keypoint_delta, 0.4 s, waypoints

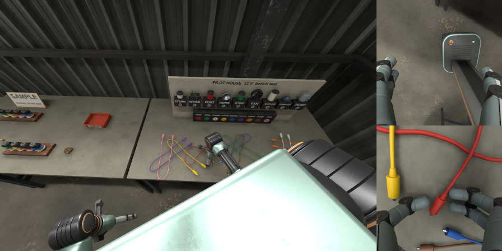R 143 795 315, 6 100 -3, 38 0 93, 26, tips 0 -22 129, 12 21 130, -12 21 131. L -302 667 -19, 1 100 0, 93 -1 36, 126, tips 0 75 145, 12 -74 147, -12 -74 147. Base. Head -26 53. Camera 799, 0 80 60, 100 0 0

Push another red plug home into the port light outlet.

R502472502498499495501499504t500500500i500501500m500500500 L500500500 B500500500
